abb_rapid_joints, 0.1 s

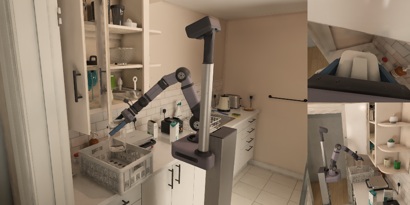R joints -23 14 118 86 28 69, 493 323 323, 40 68 -62, 87 -50 2, 108. Torso joints 985. Camera -568 1097 782, 65 -73 -21, -74 -67 0
MoveAbsJ [-23.2,13.7,118.4,85.8,27.7,69.2], vmax, fine, tool0;
g_MoveTo 107.8;
Set_torso [984.7];

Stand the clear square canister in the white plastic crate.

MoveAbsJ [-23.3,13.7,118.1,84.1,27.7,71.0], vmax, fine, tool0;
g_MoveTo 97.8;
